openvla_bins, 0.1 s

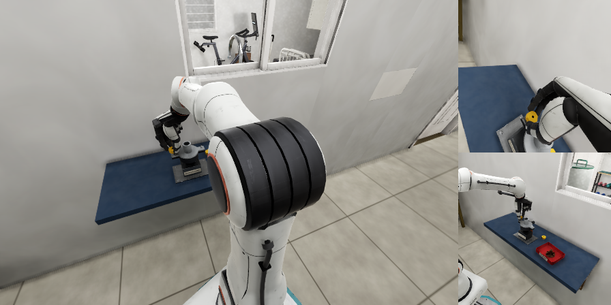R -237 -20 737, 1 77 64, -78 -39 48, 23, tips 21 44 176, 34 88 178, 9 88 177, -15 60 80, -31 59 73. Base. Camera 613, 0 -77 -64

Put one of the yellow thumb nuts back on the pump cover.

128 130 130 128 128 128 15 128 128 128 128 128 128 128 128 128 128 128 128 128 128 128 128 128 128
